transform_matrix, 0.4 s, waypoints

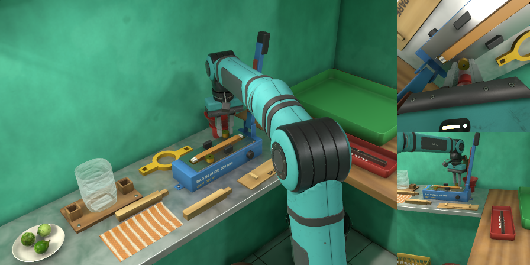R 570 -530 929, 0 0 -100, 71 71 0, 26. Camera 29 486 1656, 45 -72 -53, -87 -49 -7
matrix: -0.707 0.708 0.001 0.570 0.708 0.707 0.001 -0.530 0.000 0.001 -1.000 0.929; gripper: 0.026

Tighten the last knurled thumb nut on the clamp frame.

matrix: -0.731 0.682 -0.001 0.570 0.682 0.731 0.002 -0.531 0.002 0.001 -1.000 0.929; gripper: 0.041
